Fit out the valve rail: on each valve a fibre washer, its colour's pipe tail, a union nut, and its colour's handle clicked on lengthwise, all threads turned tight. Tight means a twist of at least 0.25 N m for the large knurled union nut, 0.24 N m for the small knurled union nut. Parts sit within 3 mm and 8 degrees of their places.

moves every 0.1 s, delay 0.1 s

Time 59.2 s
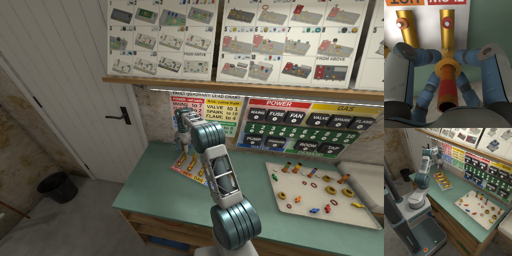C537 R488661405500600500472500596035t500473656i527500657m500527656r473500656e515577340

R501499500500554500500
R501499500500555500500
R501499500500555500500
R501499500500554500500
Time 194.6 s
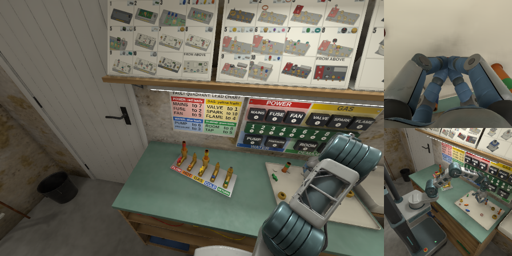C537 R662670361500600500475500597000t500491659i509500659m500510659r490500658e612575319

R484482493
R468484487
R457487483
R451491482t500523485i467500476m500468477r531500477
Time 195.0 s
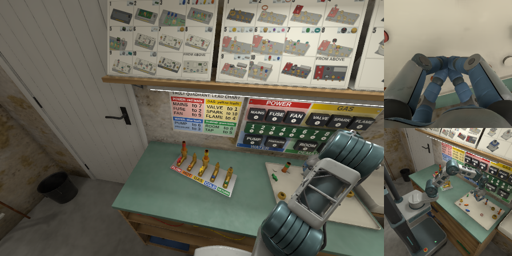C537 R656664358501600500475500597000t500491659i509500659m500510659r490500658e605568315

R448493485499500501500t500526483i464500473m500465473r534500474
R447492491t500528481i461500469m500462470r537500470
R447491498r537500471
R446491504499499501500
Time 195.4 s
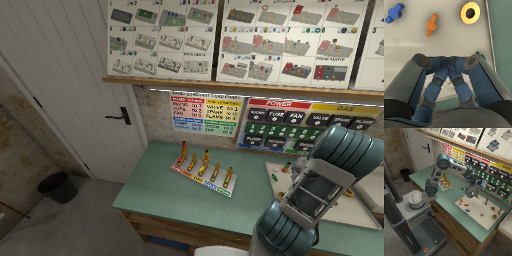C537 R637661352501600500475500597000t500491659i509500659m500510659r490500658e589558309

R446491509
R447491512
R448490512e465495497
R448490512500499501500
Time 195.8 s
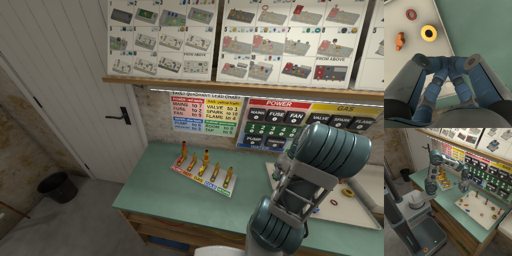C537 R612656355501600500474500597000t500491659i509500659m500510659r490500658e574554305

R447490513
R448491512
R448491512
R448490512500499500500
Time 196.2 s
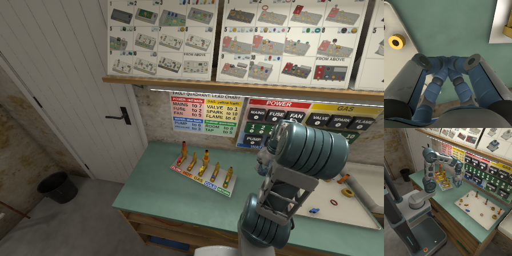C537 R590652360500600500473500596000t500491659i509500659m500510659r490500658e561553303

R448490512
R448490512
R448491513
R448491513500499501500
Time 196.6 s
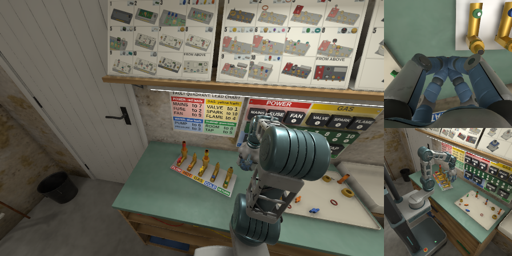C537 R571648364501600500473500596000t500491659i509500659m500510659r490500658e551552301

R448490512
R448490512
R448491512500499500500
R448491513
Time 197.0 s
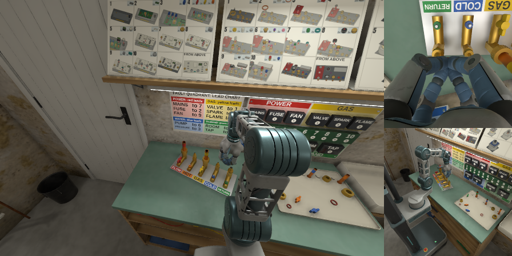C537 R546644370500600500472500596000t500491659i509500659m500510659r490500658e543553302

R449490514
R450490516
R453491523
R457492530500499501500
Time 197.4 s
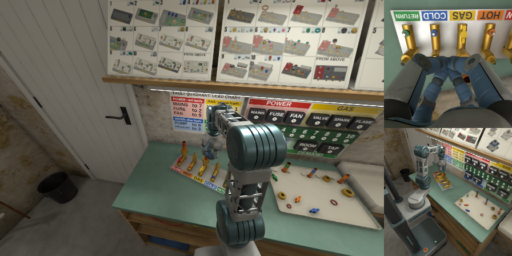C537 R524640375501600500471500596000t500491659i509500659m500510659r490500658e534554307

R465497538
R474505541
R483521534
R490534522
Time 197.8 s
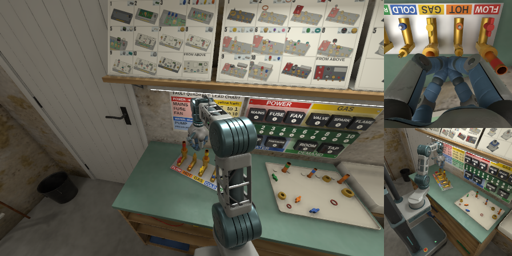C537 R508638390500600499471501596000t500491659i509500659m500510659r490500658e526560322

R496532511
R500523504
R501511500
R501504500
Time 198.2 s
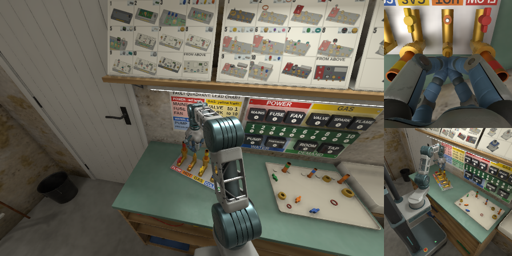C537 R505651396500600499471501596000t500491659i509500659m500510659r490500658e524565330

R501500500
hold
hold
hold
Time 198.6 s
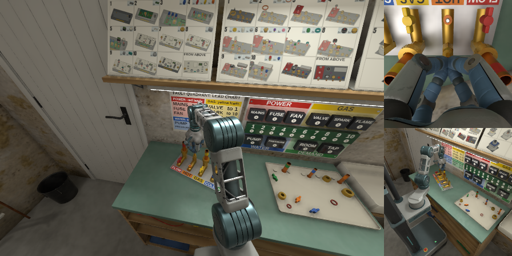C537 R505651396500600500471500596000t500491659i509500659m500510659r490500658e524565330

R500504500
R500508499
R501510499
R501508500
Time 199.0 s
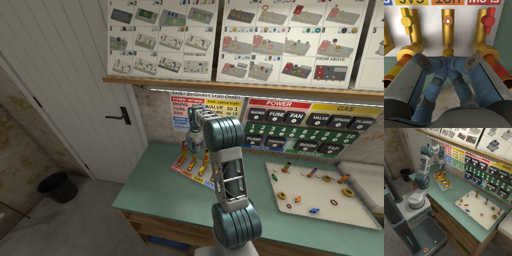C537 R505654396500600500471500596000t500491659i509500659m500510659r490500658e524565330

R500505500
hold
hold
hold
Rt500524484i466500474m500466474r533500475
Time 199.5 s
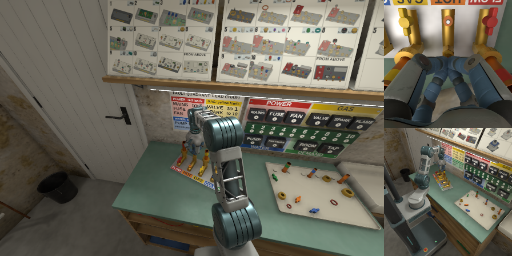C537 R505656396500600500471500596000t500491659i509500659m500510659r490500658e524565331

Rt500509492i484500487m500484487r515500487
Rt500488500i507500497m500507497r493500497
Rt500486500i516500499m500516499r485500499
Rt500486501
Rt500492500r489500502
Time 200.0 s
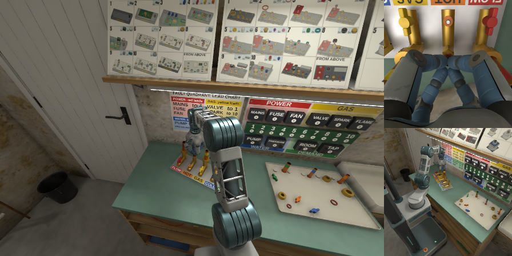C537 R505656396500600500471500596013t500483657i515500656m500515656r485500656e524565331

hold
hold
hold
hold
R501493500
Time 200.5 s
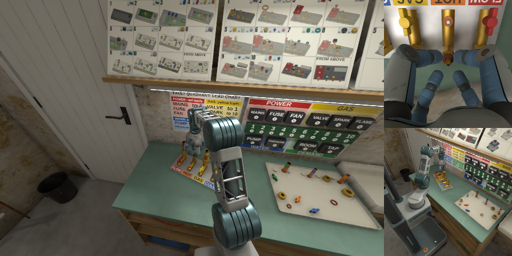C537 R505656396500600500471500596032t500475658i525500658m500526657r475500658e524565331

R501483500
R504470497
R509462493
R520463486
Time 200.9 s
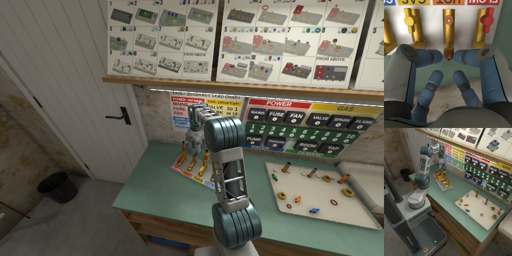C537 R506649395500600500470500596032t500475658i525500658m500526657r475500658e525564328

R531470479
R539482474
R542492471
R544499469e516489469
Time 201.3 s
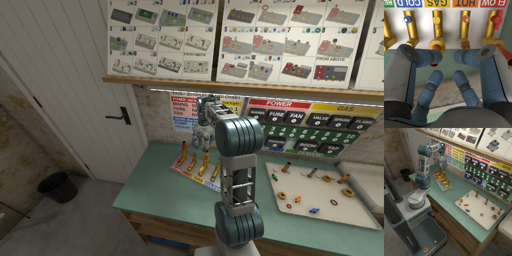C537 R518636388500600501471499596032t500475658i525500658m500526657r475500658e532557318

R544502469
R543502469
R544502470
R544502469
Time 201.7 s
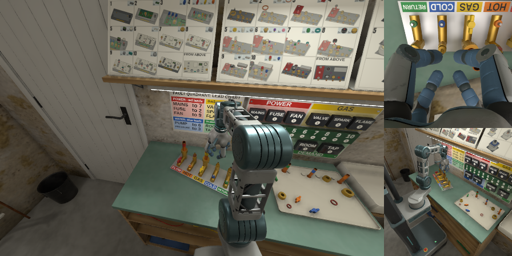C537 R536636375499600501470499596032t500475658i525500658m500526657r475500658e539553305

R544502469
R544502469
R544502470
R543502470
